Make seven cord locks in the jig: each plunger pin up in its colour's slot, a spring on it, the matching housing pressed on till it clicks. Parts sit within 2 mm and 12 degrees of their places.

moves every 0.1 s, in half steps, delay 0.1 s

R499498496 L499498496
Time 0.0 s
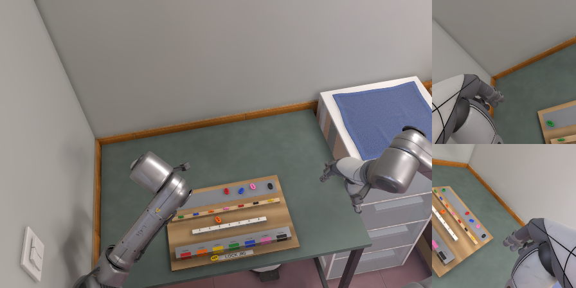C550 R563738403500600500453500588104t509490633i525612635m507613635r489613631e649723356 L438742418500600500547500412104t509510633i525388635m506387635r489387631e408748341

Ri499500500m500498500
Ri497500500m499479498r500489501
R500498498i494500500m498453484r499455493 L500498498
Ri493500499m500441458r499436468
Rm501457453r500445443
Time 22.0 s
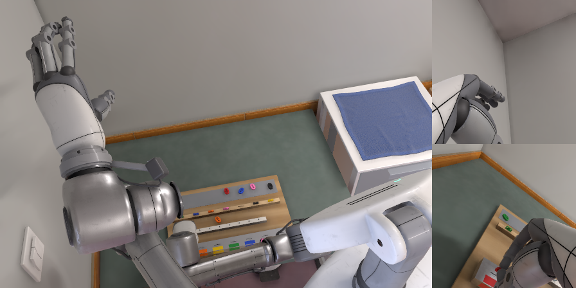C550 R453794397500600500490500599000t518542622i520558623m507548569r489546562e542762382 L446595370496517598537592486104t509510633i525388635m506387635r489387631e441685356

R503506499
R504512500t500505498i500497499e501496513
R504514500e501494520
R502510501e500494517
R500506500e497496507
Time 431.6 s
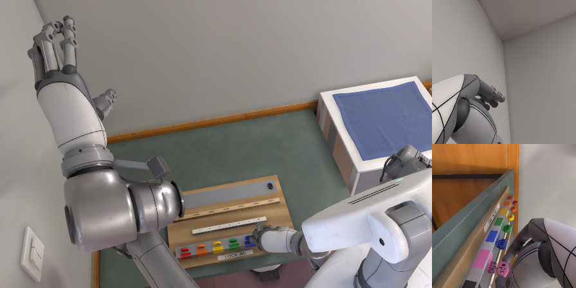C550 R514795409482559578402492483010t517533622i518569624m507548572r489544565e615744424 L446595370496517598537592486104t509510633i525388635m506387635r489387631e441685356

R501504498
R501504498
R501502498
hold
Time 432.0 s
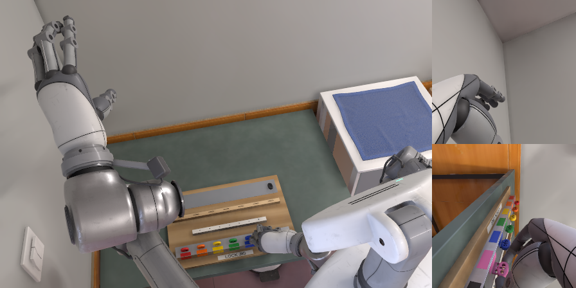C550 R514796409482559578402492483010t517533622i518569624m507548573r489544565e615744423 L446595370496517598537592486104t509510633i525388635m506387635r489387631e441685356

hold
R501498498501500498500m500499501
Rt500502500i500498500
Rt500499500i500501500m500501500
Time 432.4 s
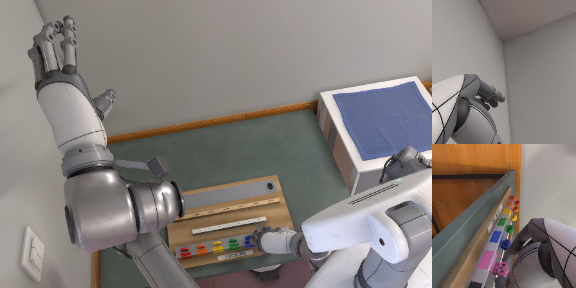C550 R514796409483559579402493483010t517533622i518569624m507547573r489544565e615744423 L446595370496517598537592486104t509510633i525388635m506387635r489387631e441685356

Rm500501499
Rt500499500
Rt500499500i500501500
Rt500498500i500502500
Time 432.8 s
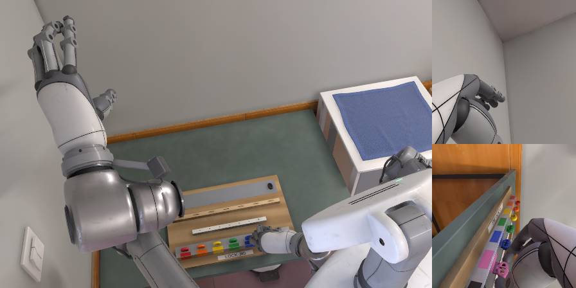C550 R514796409483559579402493483012t516531623i518570624m507548572r489544565e615744423 L446595370496517598537592486104t509510633i525388635m506387635r489387631e441685356

Rt500497500i500503500
Ri500502500m500499502r500500502
Rm500499505r500499504
Rm500499506r500499505
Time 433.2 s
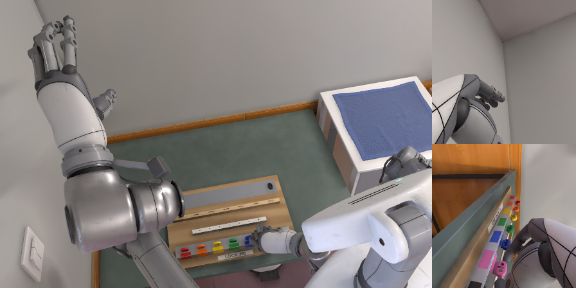C550 R514796409483559578402493483016t516529623i518573624m507548573r489544566e615744423 L446595370496517598537592486104t509510633i525388635m506387635r489387631e441685356

R501496498m500500505
R501492498r500500503
R499484497497500501500m500500502
R499478497494500500500t500501500i500499500
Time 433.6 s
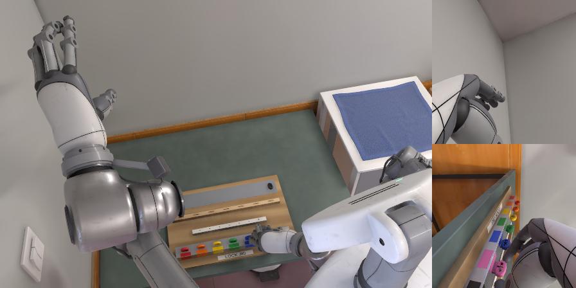C550 R514795409483560578402493484016t516528623i518573624m507547579r489544571e615743424 L446595370496517598537592486104t509510633i525388635m506387635r489387631e441685356

R500478500478500495500t501505500i500495500e503470525
R500484504458500492500t501506500i500494500e508448540
R499486508436498487500t501506500i501494500e513420553
R498486510421498483500t501506500i501494500e512396561
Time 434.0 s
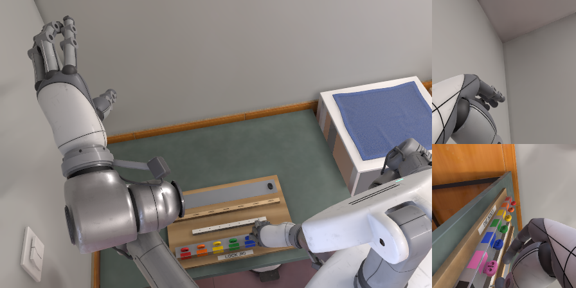C550 R514793409485576564401494485009t517533623i518569624m507547580r489544571e617733431 L446595370496517598537592486104t509510633i525388635m506387635r489387631e441685356

R498486510415496480500t501506500i501494500e505382562
R498488510420496480500t501506500i500494500e491380559
R497490507440496484500t501506500i500494500
R498492506463498489500t501506500i501494500
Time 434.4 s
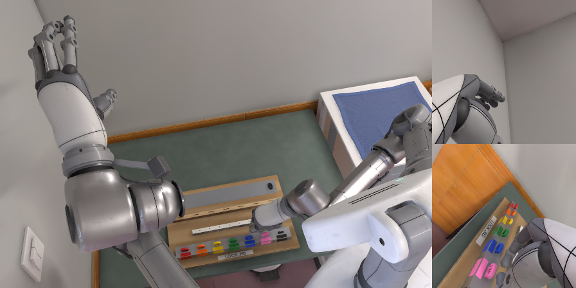C550 R514792410497599513401499484000t518540623i519562624m507547580r489544571e616711442 L446595371496517598537592486104t509510633i525388635m506387635r489387631e441685356

R499494502481500494500t501506499i501494499
Rt501507497i502493496m500500499r500500499
Rt502514494i503486492m500500497r500500497
Rt501508497i501492496m500500496
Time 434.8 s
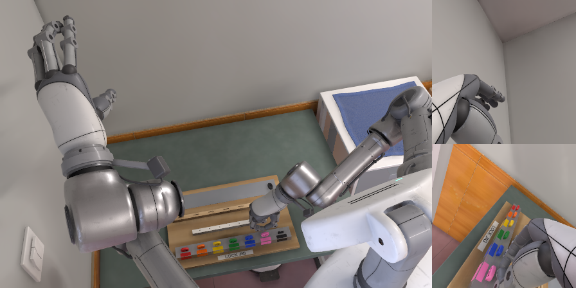C550 R514791409500600500401500484000t519545622i520556623m507547579r489544570e615707444 L446595370496517598537592486104t509510633i525388635m506387635r489387631e441685356

Rt500503499i500497499r500500497
R500500496t500501499i500498499m500500497r500500497
R500502494m500500497r500500497
R500506494i501498498m500500497r500501497
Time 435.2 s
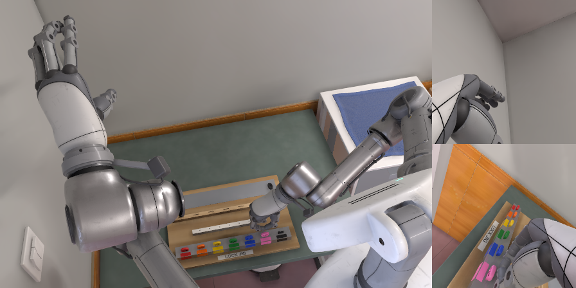C550 R514791409501600500401500484000t519544622i519557624m507547575r489544567e615708443 L446595371496517598537592486104t509510633i525388635m506387635r489387631e441685356

R501510492
R501508492
R501506492i500498499
R502504494r500500501
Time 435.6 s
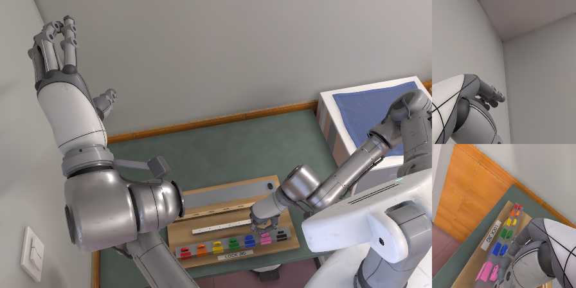C550 R515793408500600500401500484000t519544622i520557623m507547573r489545565e615710443 L446595371496517598537592486104t509510633i525388635m506387635r489387631e441685356

R502506496
R501508498
R499508497
R501510498m500500501
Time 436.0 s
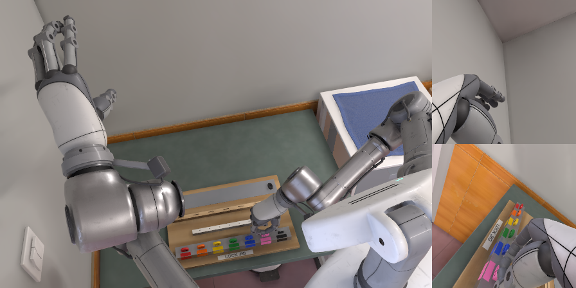C550 R515794408500600500401500484000t519544622i520556622m507547573r489545565e615711442 L446595370496517598537592486104t509510633i525388635m506387635r489387631e441685356

R501512498i500499500
R503514499500500500500t502510496i502491496
R502518501t504518492i504484491m500501499r500500499
R502520501t505521491i504482489m500500497r500501497
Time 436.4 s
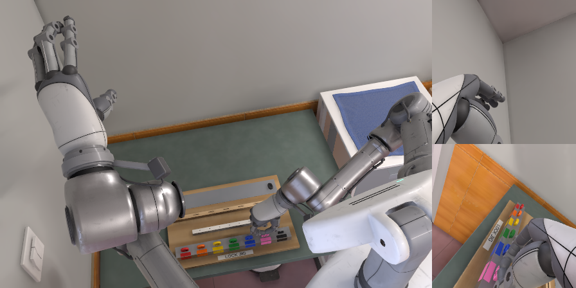C550 R515795408500600500401500483000t519544620i521555621m507547574r489545565e615711442 L446595370496517598537592486104t509510633i525388635m506387635r489387631e441685356

R503522499
R503522499i503483491m500500497r500501497
Rt499494503i499504504m499500509r500498508
Rt499495503i499503504
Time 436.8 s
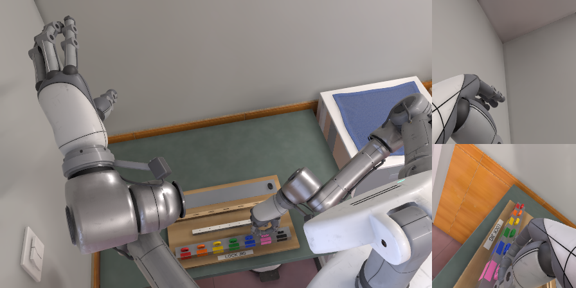C550 R515796408499600500401499483000t519544619i521554620m507547570r489546562e615712442 L446595370496517598537592486104t509510633i525388635m506387635r489387631e441685356

Rt499503500i500497500m499500507r500499506
Rt501513496i502490495m500501498r500501498
R504516502t502518494i503486492m500500496r500500497
R504506502t502518494r500500497
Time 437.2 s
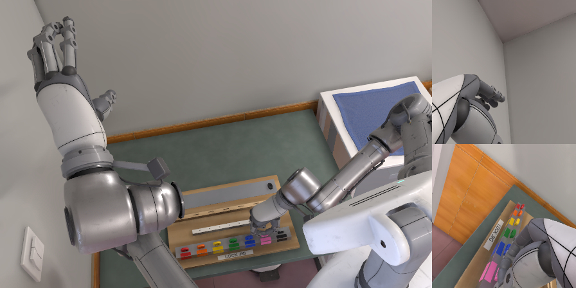C550 R514796408500600500401499483000t519543619i521553619m507547577r489544568e615712442 L446595370496517598537592486104t509510633i525388635m506387635r489387631e441685356

R502492501503500499500t501515496i502489495r500500499
R502478501504500500500t500506499i500498499m500500502r500500502
R499474502518504503500t499497501i499507502r500499504
R497482507537506504500t499494502i498509503r500499505
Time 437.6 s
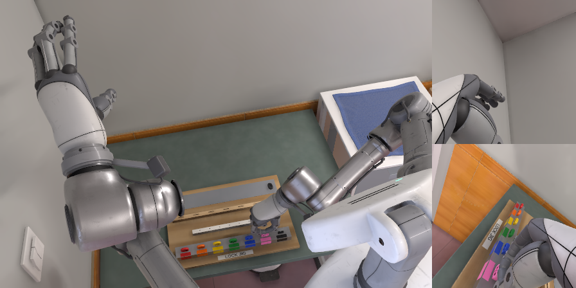C550 R515793409500600502401500484000t519543621i520555621m507547576r489544568e616711442 L446595371496517598537592486104t509510633i525388635m506387635r489387631e441685356

R493496517558508506500m500500502r500500503
R489506526574512509500m500500502e478586469
R488510530585514509500m500500502e464600461
R487512531588514508500i500501500e450600458
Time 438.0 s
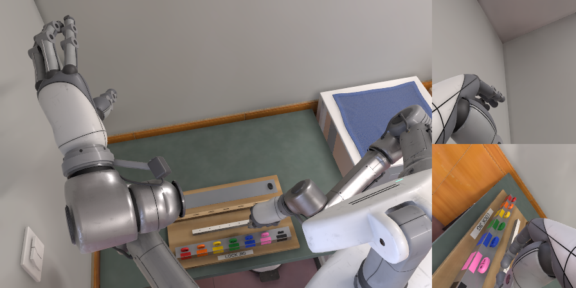C550 R513792415497590544400500491001t518538622i519563624m507547579r489543572e612727436 L446595370496517598537592486104t509510633i525388635m506387635r489387631e441685356

R489512528580512505500m500500501e446588458
R489514521566510501500e450568464
R493512512548508500500e461546473
R498512506526504500500
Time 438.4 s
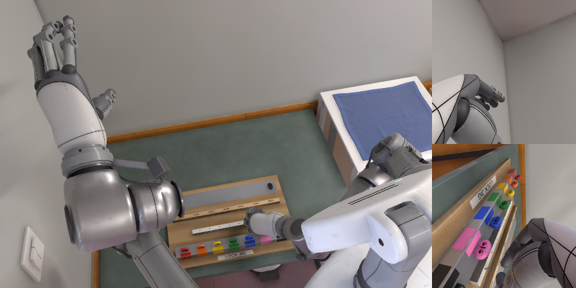C550 R511794423500556583400500500002t518538622i519563624m507547580r489544572e603741429 L446595370496517598537592486104t509510633i525388635m506387635r489387631e441685356

R500510500
R501506498
hold
hold
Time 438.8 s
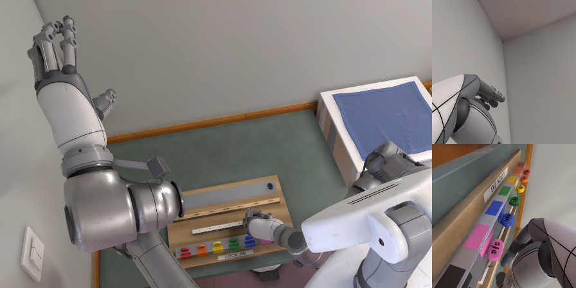C550 R511796423501550587400500501002t518538622i519563624m507547580r489544572e603743428 L446595370496517598537592486104t509510633i525388635m506387635r489387631e441685356

hold
R500502500
R500506500
R499508497
R499508497
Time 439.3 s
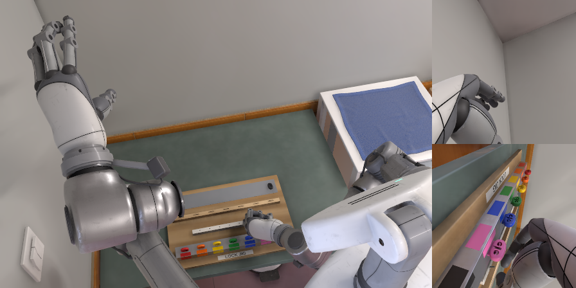C550 R511797424501550587400500501002t518538622i519563624m507547580r489544572e602743427 L446595370496517598537592486104t509510633i525388635m506387635r489387631e441685356

R499508497
R501508498
R502506496
R501504498
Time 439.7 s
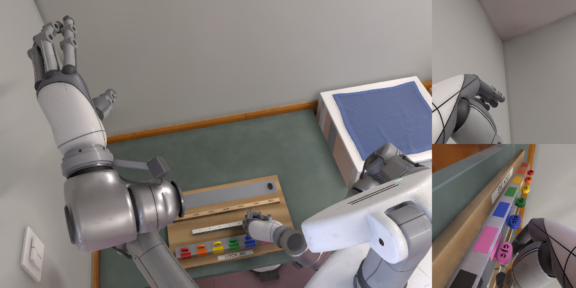C550 R511799424501550587400500501002t518538622i519563624m507547580r489544572e602744427 L446595370496517598537592486104t509510633i525388635m506387635r489387631e441685356

R499502497
hold
R501500498
Rt500502500i500498500
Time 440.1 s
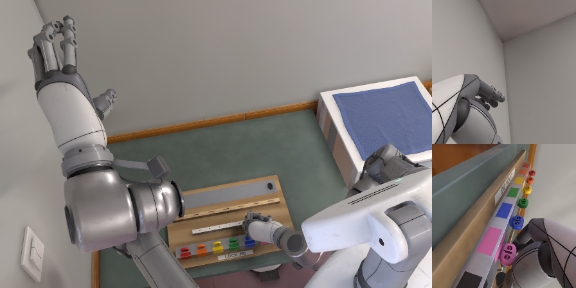C550 R511799424501550587400500501002t518538622i519563624m507547580r489544572e602744427 L446595370496517598537592486104t509510633i525388635m506387635r489387631e441685356

Rt501505500i501495500
hold
Rt501505500i501495500
Rt500501499i500499499
Rt501506498i501494497m500500499r500500499
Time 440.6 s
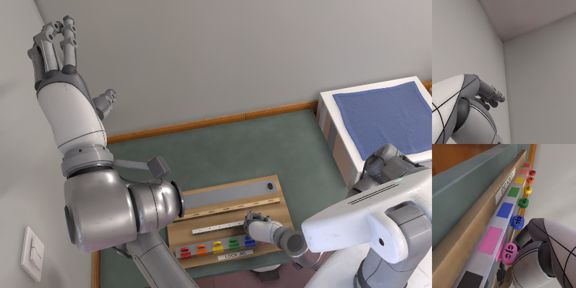C550 R511799424501550587400500501000t518543623i520559624m507547580r489544572e602744427 L446595370496517598537592486104t509510633i525388635m506387635r489387631e441685356

Rt501510495i501490494m500500496r500500497
Rt501509497i501492496
Rt501507497m500500496r500500497
Rt500507497i501494497m500500497r500500497
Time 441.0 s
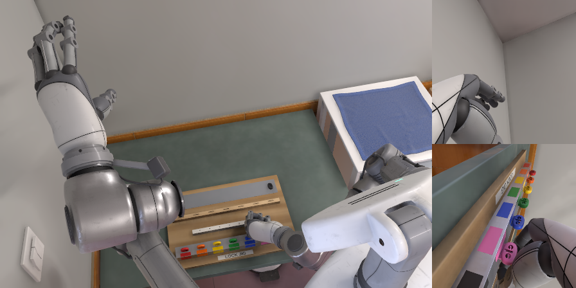C550 R511799424501550587400500501000t519545622i520556622m507547577r489544569e603744427 L446595370496517598537592486104t509510633i525388635m506387635r489387631e441685356

Rt500507497m500500497r500500497
Rt500507497m500500497r500500497
hold
Rt500508497m500500497r500501497
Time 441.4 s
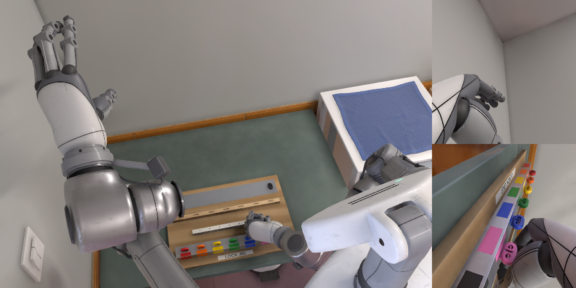C550 R511799424501550587400500501000t519545622i520556622m507547572r489544565e602744427 L446595370496517598537592486104t509510633i525388635m506387635r489387631e441685356

hold
Rt500508497m500500497r500501497
hold
Rt500507497m500501498r500501498
hold
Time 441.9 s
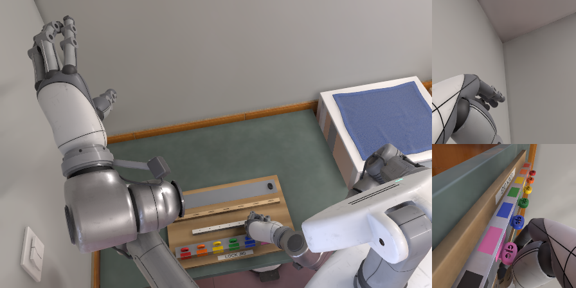C550 R511799424501550587400500501000t519545622i520556623m507548569r489546561e602744427 L446595370496517598537592486104t509510633i525388635m506387635r489387631e441685356

hold
Rt500507497m500501499r499501499
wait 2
Rt500504499i501497499
Rt500500501i500499500m500499501r501499501
Rt500499500i500501500
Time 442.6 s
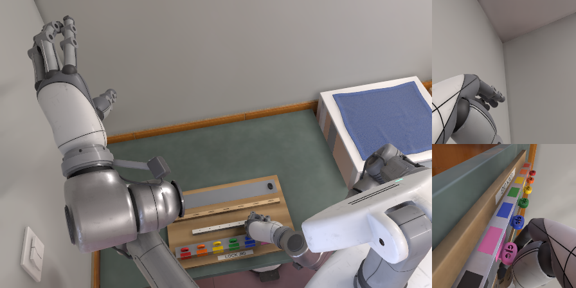C550 R511799424501550587400500501000t519545622i520556623m507549568r489546560e602744427 L446595370496517598537592486104t509510633i525388635m506387635r489387631e441685356

hold
Rt500498500i500502500
Rt500498500i500502500
Rt500498500
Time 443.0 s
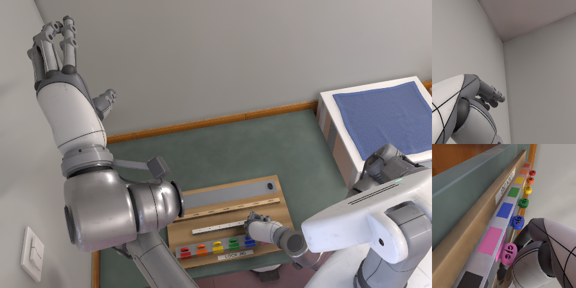C550 R511799424501550587400500501000t518543622i520558623m507548569r489545561e602744427 L446595370496517598537592486104t509510633i525388635m506387635r489387631e441685356

hold
Rt501503500i500498501m499499512r500498510
Rt500502499i499500500m499499511
Rt501508497i501494497m500500507r500499507
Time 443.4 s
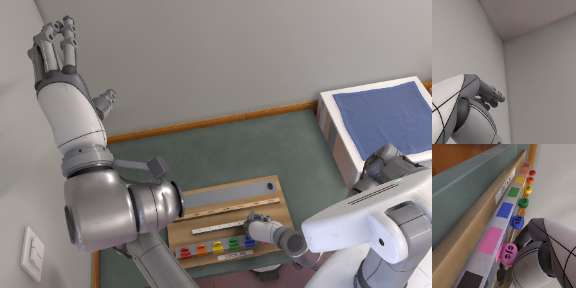C550 R511799424501550587400500501000t519544622i520558624m507546577r490543568e602744427 L446595370496517598537592486104t509510633i525388635m506387635r489387631e441685356

Rt501514494i502487492m500501498r500501498
Rt501510496i502490495m500500496r500500497
Rt501509497i500491496r500500497
Rt501511495i497491495m500500497r500500497
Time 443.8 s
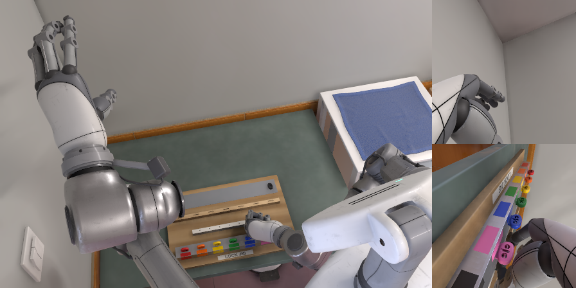C550 R511799424501550587400500501000t519545621i522556622m507547575r489544567e602744427 L446595370496517598537592486104t509510633i525388635m506387635r489387631e441685356

Rt501513495i500489494m500500497
Rt502515494i502487492m500500497r500501497
Rt501516493i502485491m500500497r500501497
Rt501517492i502484490m500500497
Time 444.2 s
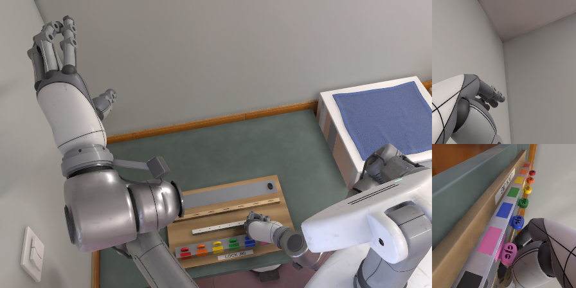C550 R511799424501550587400500501000t519546621i520556623m507547571r489545563e602744427 L446595370496517598537592486104t509510633i525388635m506387635r489387631e441685356

Rt502517492m500501497r500501497
Rt501517492
Rt502511495i502489493m500501497r500501497
Rt501505498i501495497m500501497
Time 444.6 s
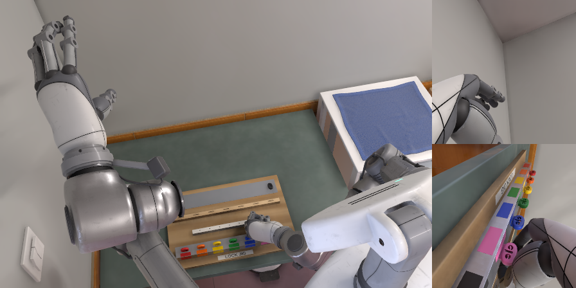C550 R511799424501550587400500501000t519546621i520556623m507548568r489546560e602744427 L446595370496517598537592486104t509510633i525388635m506387635r489387631e441685356

Rt500499500i500501500r499501498
Rt500499500i500501500m500500501r499500501
Rt500499500i500501500m500499504r500499503
Rm500499505r500499505
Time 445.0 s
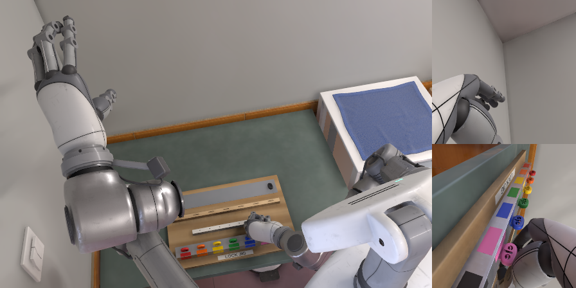C550 R511799424501550587400500501000t519544621i520558623m507548568r489546560e602744427 L446595370496517598537592486104t509510633i525388635m506387635r489387631e441685356

Rm500499505
Rr500499503
Rt500498500i500502500m500500505r500499505
Rt499496501i499504501m500500507r500498507
